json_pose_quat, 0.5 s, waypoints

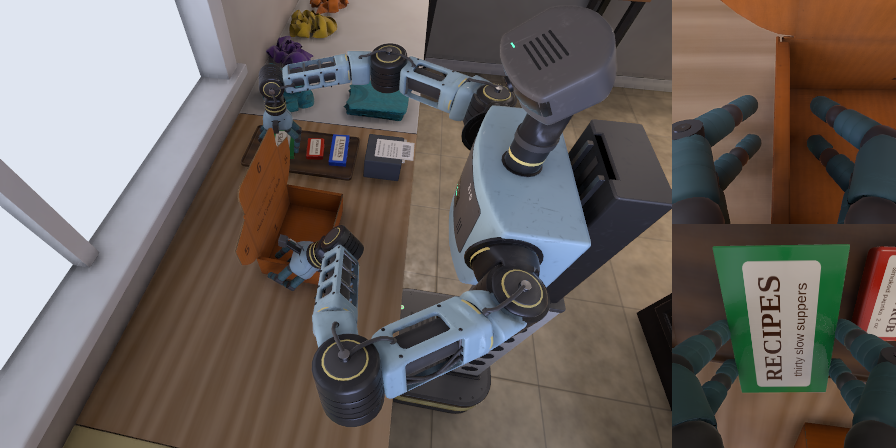R 617 -299 60, 1 0 -100, -99 -17 0, 74, tips 19 -46 131, 19 44 131, -19 45 131, -19 -46 131. L 508 112 44, 69 -3 -72, -4 -100 0, 40, tips 18 28 131, 19 -28 131, -19 -28 131, -19 28 131. Base. Camera 293 508 846, 11 -56 -82, -98 -18 -1
{"right": {"position": [0.617, -0.299, 0.060], "rotation": [0.000, -0.765, 0.644, -0.003], "gripper": 0.074, "thumb": [0.019, -0.046, 0.131], "index": [0.019, 0.044, 0.131], "middle": [-0.019, 0.045, 0.131], "ring": [-0.019, -0.046, 0.131]}, "left": {"position": [0.508, 0.112, 0.044], "rotation": [0.008, 0.927, -0.019, 0.375], "gripper": 0.040, "thumb": [0.018, 0.028, 0.131], "index": [0.019, -0.028, 0.131], "middle": [-0.019, -0.028, 0.131], "ring": [-0.019, 0.028, 0.131]}, "base": [0.000, 0.000, 0.000]}

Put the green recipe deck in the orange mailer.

{"right": {"position": [0.467, -0.247, 0.109], "rotation": [0.000, -0.915, 0.402, -0.029], "gripper": 0.060, "thumb": [0.019, -0.033, 0.131], "index": [0.019, 0.022, 0.129], "middle": [-0.019, 0.022, 0.129], "ring": [-0.019, -0.023, 0.130]}, "left": {"position": [0.506, 0.112, 0.045], "rotation": [0.007, 0.927, -0.019, 0.376], "thumb": [0.018, 0.028, 0.130], "ring": [-0.019, 0.029, 0.131]}}
